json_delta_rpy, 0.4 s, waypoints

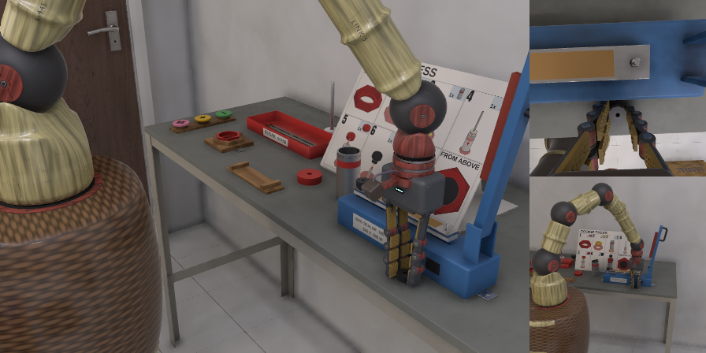R 532 -324 845, 0 0 -100, 7 -100 0, 25. Base. Camera -62 -942 1385, 43 81 -40, 87 -49 -3

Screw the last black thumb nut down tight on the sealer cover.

{"arm": {"position": {"x": 5.3, "y": -1.2, "z": 105.0}, "rotation": {"roll": -0.1, "pitch": 0.3, "yaw": 26.7}, "grip": 0.11}, "base": {"forward": 0.1, "left": 0.0, "turn_left": 0.0}}
